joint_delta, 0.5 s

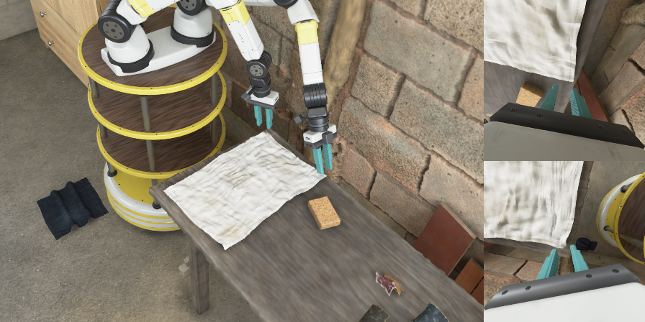R joints -41 53 -7 106 -2 20 102, 516 171 59, 9 9 -99, -89 -43 -12, 30. L joints 25 63 30 80 -67 27 -137, 807 209 57, 44 -5 -90, -4 100 -8, 30. Camera 1624 -769 1379, -55 42 -73, 58 82 3

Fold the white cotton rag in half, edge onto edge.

R515508523472428541360500 L487492480513482483531500
